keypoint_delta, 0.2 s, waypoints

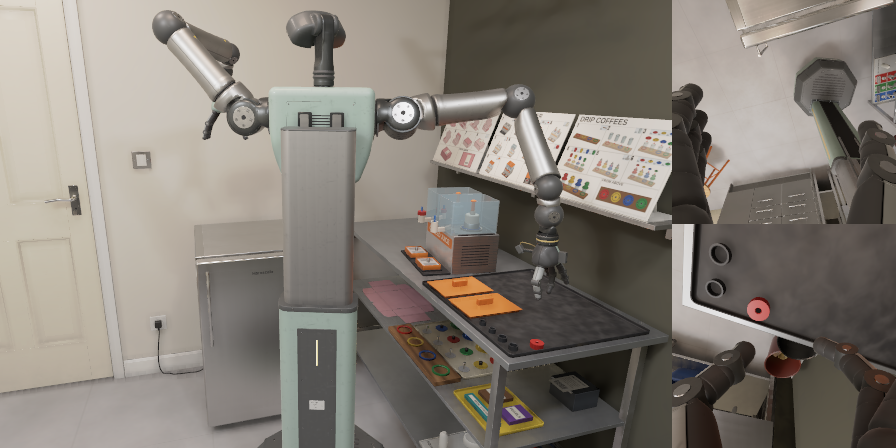R 623 566 1286, 4 100 -6, 74 1 67, 50, tips 0 -35 145, 23 103 129, 0 33 146, -23 102 129. L -419 164 1809, 0 100 0, 100 0 -5, 126, tips 0 76 145, 23 -74 147, 0 -74 147, -23 -74 147. Base. Camera 728, 0 27 96, 100 -1 0

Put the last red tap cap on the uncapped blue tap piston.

R487548488496500496510499493t500500500i500500500m500500500r500500500 L500500500 B500500500
